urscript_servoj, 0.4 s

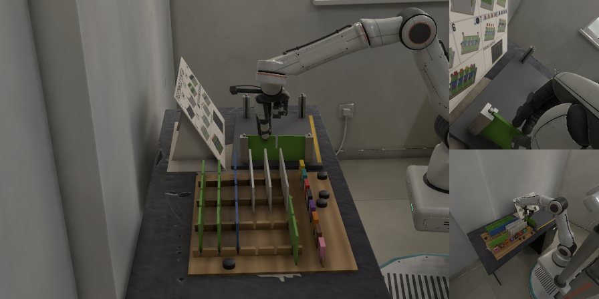R joints -11 22 90 -68 92 78, 649 -35 124, -2 -5 -100, 13 -99 5, 12, tips 22 51 177, 35 84 179, 10 83 179, -15 60 80, -31 59 73. Torso joints 336. Base. Camera 462 1778 941, 16 -89 -43, -99 -16 -3
servoj([-0.1913, 0.3762, 1.5643, -1.1890, 1.6028, 1.3634])
rq_move(233)
set_thumb([0.022, 0.051, 0.177])
set_index([0.035, 0.084, 0.179])
set_middle([0.010, 0.083, 0.179])
set_ring([-0.015, 0.060, 0.080])
set_little([-0.031, 0.059, 0.073])
set_torso([0.336])
set_base([0.000, 0.000, 0.0000])

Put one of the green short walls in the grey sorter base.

servoj([-0.3330, 0.2443, 1.6928, -1.1499, 1.4785, 1.3312])
rq_move(218)
set_thumb([0.022, 0.045, 0.177])
set_index([0.034, 0.088, 0.178])
set_middle([0.009, 0.087, 0.177])
set_ring([-0.015, 0.058, 0.086])
set_little([-0.031, 0.056, 0.083])
